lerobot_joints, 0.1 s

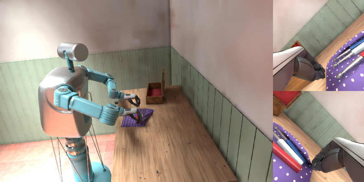R joints 86 28 -113 122 -3 -93 110, 514 -80 43, 50 0 -87, 87 0 50, 0, tips 14 39 125, 21 50 125, 4 48 126. L joints 60 46 -85 128 -14 -81 89, 514 152 43, 50 0 -87, -87 0 -50, 0, tips 14 -40 125, 21 -49 125, 4 -50 125. Torso joints 241. Base. Camera 512 -1332 796, 0 92 -39, 100 -4 -9
{"right_j1.pos": 85.7, "right_j2.pos": 27.8, "right_j3.pos": -113.3, "right_j4.pos": 121.9, "right_j5.pos": -3.0, "right_j6.pos": -93.1, "right_j7.pos": 110.4, "right_grip.pos": 0, "right_thumb_x.pos": 14.4, "right_thumb_y.pos": 38.9, "right_thumb_z.pos": 125.4, "right_index_x.pos": 21.1, "right_index_y.pos": 49.6, "right_index_z.pos": 125.4, "right_middle_x.pos": 4.3, "right_middle_y.pos": 48.1, "right_middle_z.pos": 126.3, "left_j1.pos": 60.0, "left_j2.pos": 46.2, "left_j3.pos": -85.5, "left_j4.pos": 127.7, "left_j5.pos": -14.4, "left_j6.pos": -80.8, "left_j7.pos": 89.0, "left_grip.pos": 0, "left_thumb_x.pos": 13.8, "left_thumb_y.pos": -39.7, "left_thumb_z.pos": 125.2, "left_index_x.pos": 21.2, "left_index_y.pos": -48.8, "left_index_z.pos": 125.1, "left_middle_x.pos": 4.0, "left_middle_y.pos": -50.4, "left_middle_z.pos": 125.2, "t1.pos": 241.2, "forward.pos": 0.0, "left.pos": 0.0, "turn_left.pos": 0.0}

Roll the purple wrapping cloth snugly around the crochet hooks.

{"right_j1.pos": 83.3, "right_j2.pos": 26.4, "right_j3.pos": -116.7, "right_j4.pos": 123.6, "right_j5.pos": -10.1, "right_j6.pos": -98.7, "right_j7.pos": 112.6, "right_grip.pos": 0, "right_thumb_x.pos": 15.6, "right_thumb_y.pos": 52.5, "right_thumb_z.pos": 120.9, "right_index_x.pos": 20.0, "right_index_y.pos": 41.3, "right_index_z.pos": 122.7, "right_middle_x.pos": 4.7, "right_middle_y.pos": 42.9, "right_middle_z.pos": 123.6, "left_j1.pos": 56.3, "left_j2.pos": 46.7, "left_j3.pos": -88.2, "left_j4.pos": 129.7, "left_j5.pos": -24.1, "left_j6.pos": -82.9, "left_j7.pos": 91.7, "left_grip.pos": 0, "left_thumb_x.pos": 14.9, "left_thumb_y.pos": -43.5, "left_thumb_z.pos": 124.5, "left_index_x.pos": 21.5, "left_index_y.pos": -50.3, "left_index_z.pos": 125.0, "left_middle_x.pos": 4.0, "left_middle_y.pos": -50.8, "left_middle_z.pos": 125.2, "t1.pos": 241.5, "forward.pos": 0.1, "left.pos": -0.2, "turn_left.pos": 0.0}
